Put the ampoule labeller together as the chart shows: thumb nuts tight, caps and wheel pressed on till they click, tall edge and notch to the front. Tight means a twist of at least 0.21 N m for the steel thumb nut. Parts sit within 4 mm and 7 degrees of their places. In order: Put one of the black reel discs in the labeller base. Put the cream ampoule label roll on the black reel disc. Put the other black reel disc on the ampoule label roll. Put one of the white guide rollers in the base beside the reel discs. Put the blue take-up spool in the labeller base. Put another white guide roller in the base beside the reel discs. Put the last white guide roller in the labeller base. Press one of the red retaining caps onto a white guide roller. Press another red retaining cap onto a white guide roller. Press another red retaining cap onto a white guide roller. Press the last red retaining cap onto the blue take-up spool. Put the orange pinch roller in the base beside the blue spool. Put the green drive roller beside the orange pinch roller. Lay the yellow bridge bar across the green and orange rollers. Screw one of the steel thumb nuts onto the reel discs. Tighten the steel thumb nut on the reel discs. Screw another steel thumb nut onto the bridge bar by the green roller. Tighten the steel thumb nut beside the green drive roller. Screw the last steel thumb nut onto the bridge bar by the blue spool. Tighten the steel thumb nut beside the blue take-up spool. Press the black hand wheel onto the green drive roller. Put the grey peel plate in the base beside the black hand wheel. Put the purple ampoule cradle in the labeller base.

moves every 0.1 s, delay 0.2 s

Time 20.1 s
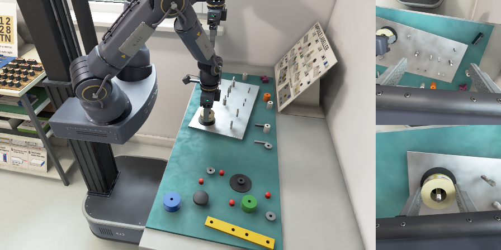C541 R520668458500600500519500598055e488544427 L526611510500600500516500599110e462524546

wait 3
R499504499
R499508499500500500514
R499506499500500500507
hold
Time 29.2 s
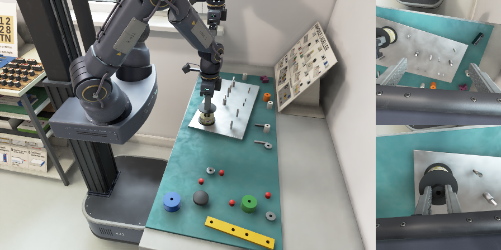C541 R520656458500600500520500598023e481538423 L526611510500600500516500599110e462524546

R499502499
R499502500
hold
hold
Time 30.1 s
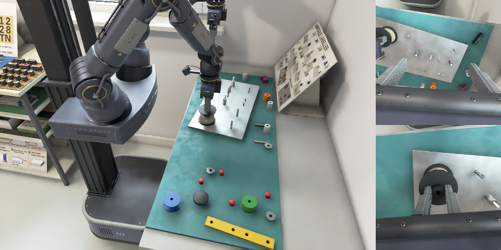C541 R520659458500600500520500598023e483540424 L526611510500600500516500599110e462524546

R499507500500500500507
hold
hold
hold
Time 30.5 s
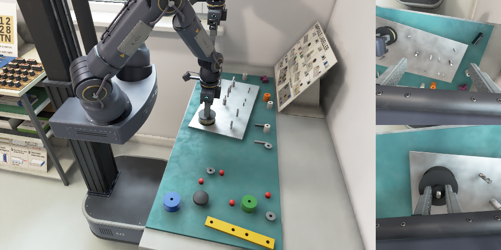C541 R520664458500600500520500598023e486543426 L526611510500600500516500599110e462524546

hold
hold
hold
R501489499500500500503
R507480498
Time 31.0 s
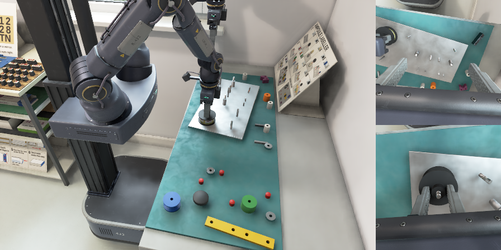C541 R520664458500600500520500598030e486543426 L526611510500600500516500599110e462524546

R527480494
R547486489
R560494485
R565500484
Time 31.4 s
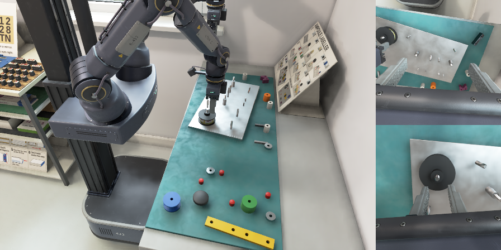C541 R528658456500600500520500598033e485541423 L526611510500600500516500599110e462524546

R566505485
R567509485
R563512485
R555514487
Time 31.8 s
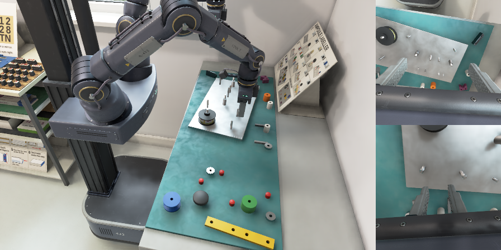C541 R556658450499600500520500598033e496554421 L526611510500600500516500599110e462524546

R541515490
R523513495
R510507498500500498500
hold
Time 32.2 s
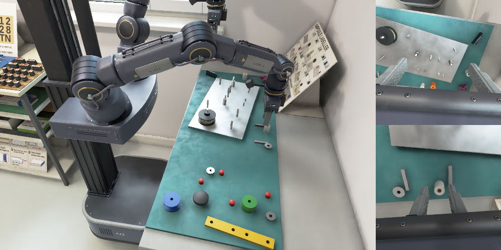C541 R577665445499600500520500598033e507575424 L527611510500600500516500599110e462524546

hold
hold
R500508500
R500517500
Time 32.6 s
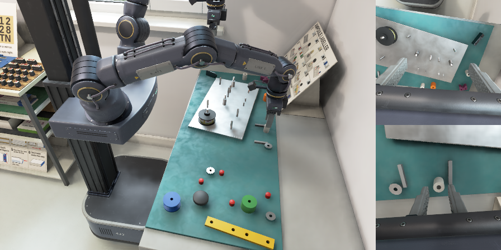C541 R578666445500600500520500598033e508578424 L526611510500600500516500599110e462524546

R500520499
R499515499
R499508500
hold
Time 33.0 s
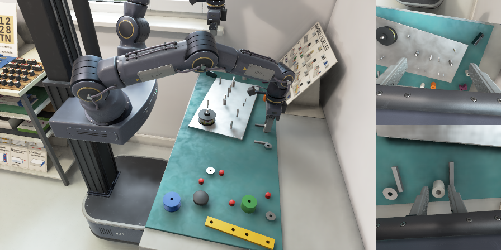C541 R579672445500600500520500598033e509582425 L526611510500600500516500599110e462524546

hold
R499499500500500500467
hold
hold
hold
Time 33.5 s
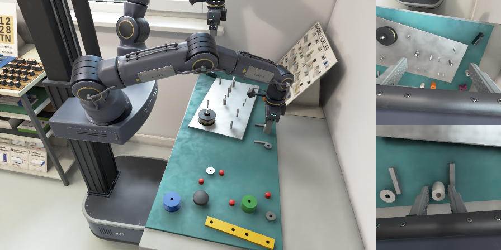C541 R579674445500600500520500598033e509584425 L526611510500600500516500599110e462524546

hold
hold
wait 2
R497489499
R492479499
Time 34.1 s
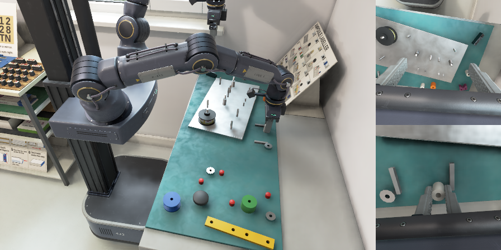C541 R579674445500600500520500598021e509584425 L526611510500600500516500599110e462524546

R478471500e488464488
R462469500
R452471500
R447476499
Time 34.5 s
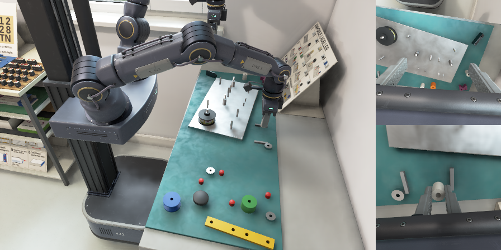C541 R573665445501600500520500598021e507575423 L526611510500600500516500599110e462524546

R447483500
R452490500
R464499500
R476505500
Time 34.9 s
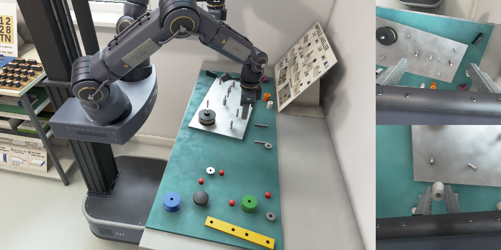C541 R551656445501600500520500598021e495553417 L526611510500600500516500599110e462525546

R489506499
R496504499
R499502500
hold
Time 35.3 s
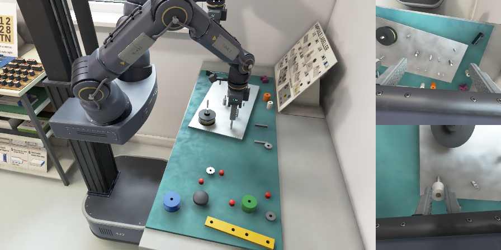C541 R543658445500600500520500598021e490548416 L526611510500600500516500599110e462525546

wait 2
R499501499
R499502499
R499504500
R499504500
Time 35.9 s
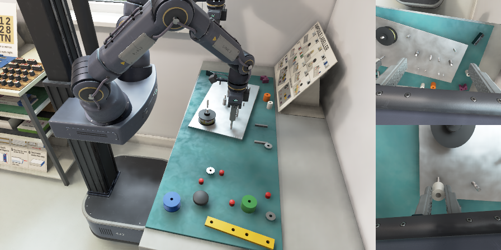C541 R543659445500600500520500598021e491549416 L526611510500600500516500599110e462525546

R499503500
R499502499
R499502499
hold
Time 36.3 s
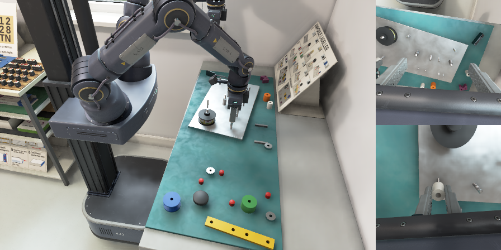C541 R543660445500600500520500598021e492549417 L526611510500600500516500599110e462525546

R499500500
hold
hold
R499505500
R499512500
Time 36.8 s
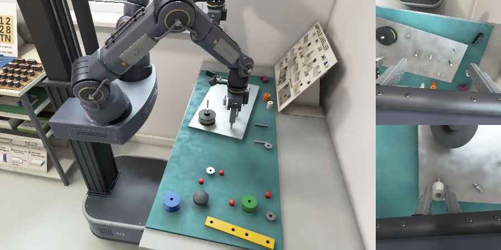C541 R543661445500600500520500598021e492550417 L526611510500600500516500599110e462525546

R499517499
R499517499
R499514500
R499510500500500500515
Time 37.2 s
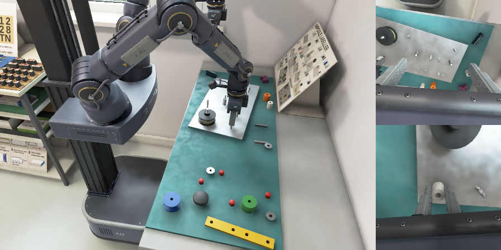C541 R543666445500600500520500598021e494552418 L526611510500600500516500599110e462525546

R499504500500500500507
hold
hold
hold
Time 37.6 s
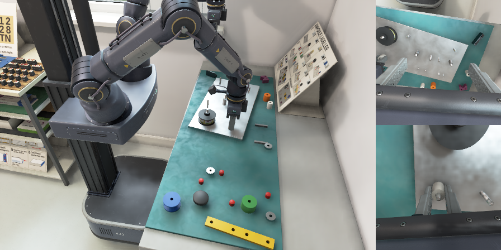C541 R543670445500600500520500598023e496555418 L526611510500600500516500599110e462525546

hold
R498487497500500500503 L493499511
R494473492500500500535 L485498526
R484465479 L475497542
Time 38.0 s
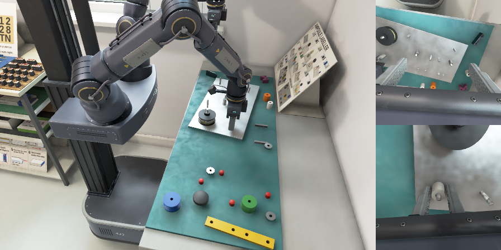C541 R543670445500600500520500598028e496555418 L526611511500600500516500599110e462525546

R474466462 L469497553
R468475451 L467497557
R465485446 L467498559
R463493444500500500500 L467498559
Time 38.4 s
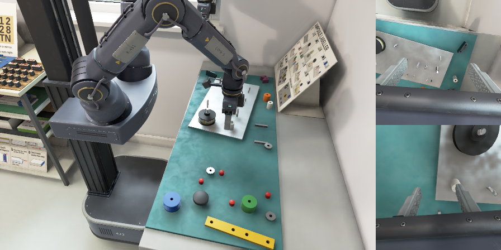C541 R536656434500600500520500598063e486545411 L516610530500600500516500599110e448524552

R463498444e468488467 L467499558
R462501442 L468500557
R462504442 L471501552
R462506443 L478502539
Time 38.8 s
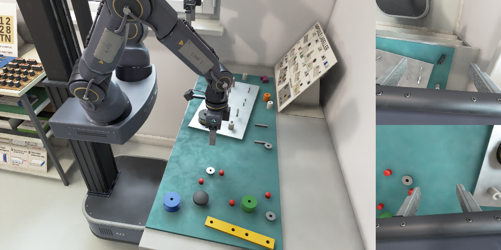C541 R520654410501600500520500598063e472537397 L502610555500600499516501599110e430526553

R462508444 L486503525
R463510445 L494502512
R464513445 L498500505
R466514449
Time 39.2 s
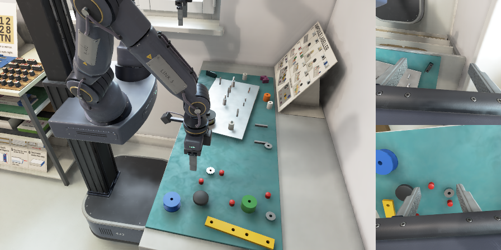C541 R504657386500600500520500598063e459535386 L494611569500600499516500599110e423526551

R469515454
R478513467 L499500500
R486512479
R494507491
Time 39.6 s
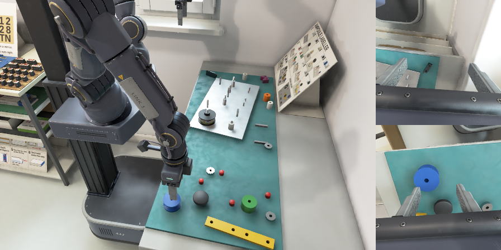C541 R491663365500600501520499598063e452537378 L494611569500600500516500599110e423526551

hold
hold
hold
hold
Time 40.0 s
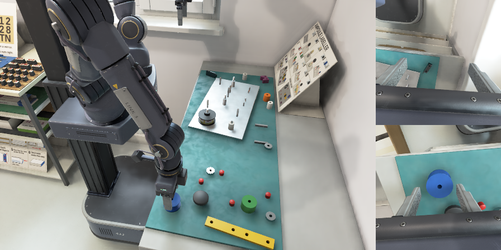C541 R488666362500600500520500598063e452539375 L494611569500600500516500599110e423526551

hold
R499499501
hold
R500499501
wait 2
R499507501
R498514502
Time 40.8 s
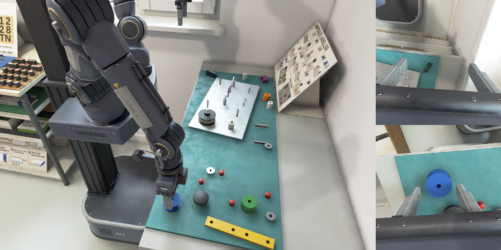C541 R489666362500600500520500598063e452539375 L494611569500600500516500599110e423526551

R498518501
R499519501
R499517500
R500511500
